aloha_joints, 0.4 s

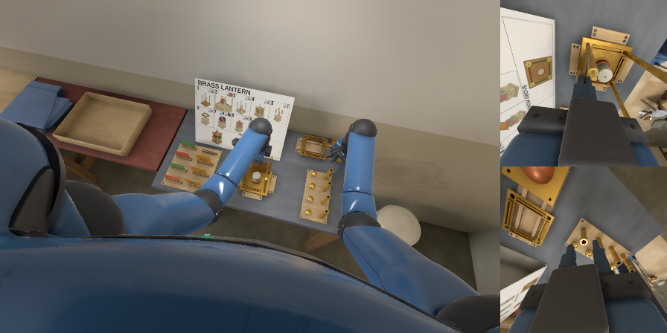R joints 0 23 71 0 -94 45, 576 -214 143, 0 0 -100, -71 -71 0, 34. L joints -15 18 73 0 -91 -75, 527 97 108, 0 0 -100, -100 0 0, 2. Torso joints 815. Base. Camera 91 16 940, 43 12 -89, 26 -97 0
[-0.259, 0.307, 1.279, 0.004, -1.585, -1.310, 0.03, -0.004, 0.405, 1.240, 0.000, -1.647, 0.787, 0.36, 0.815, 0.000, 0.000, 0.000]

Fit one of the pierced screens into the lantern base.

[-0.259, 0.307, 1.253, 0.004, -1.559, -1.309, 0.00, -0.004, 0.405, 1.241, 0.000, -1.647, 0.787, 0.36, 0.815, 0.000, 0.000, 0.000]
